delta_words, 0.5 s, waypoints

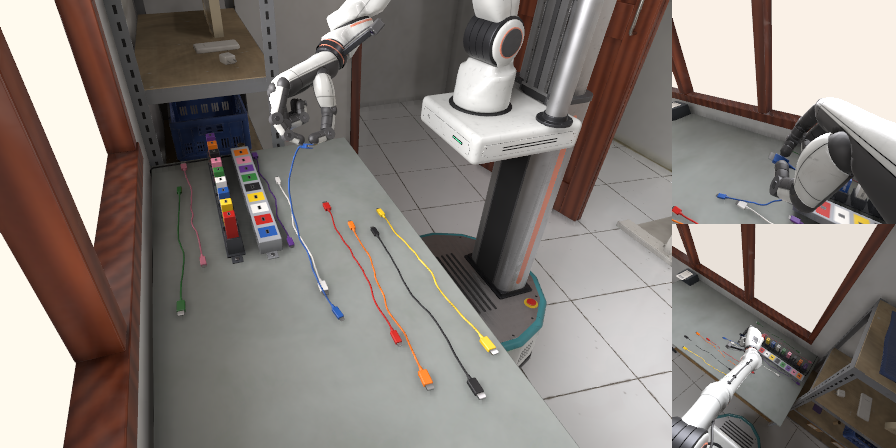R -58 397 765, 7 79 -61, -88 -23 -41, 1, tips 25 49 156, 26 80 158, 9 64 89, -14 61 79, -31 60 72. Base. Camera 651, 0 61 80, 100 0 0

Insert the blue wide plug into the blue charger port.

R up 6 near 4 tipnear 10 cw 13 tipright 13 close 1t500516492i503485491m500500500r500500500l501500501 B500500500
